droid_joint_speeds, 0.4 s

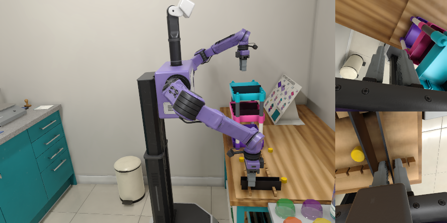R joints 126 76 20 115 -80 -64 53, 387 -388 870, -1 0 -100, 0 -100 0, 15. L joints 115 74 90 106 -18 -144 -74, 440 360 1217, 0 -1 -100, 24 -97 1, 25. Torso joints 836. Base. Camera 232 -1342 1550, -17 93 -33, 98 15 -9

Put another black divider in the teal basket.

[-0.01, -0.02, 0.00, 0.00, 0.00, 0.01, 0.00, 1.00, 0.00, 0.00, 0.00, 0.00, 0.00, 0.00, 0.00, 0.74, 0.000, 0.000, 0.000, 0.000]
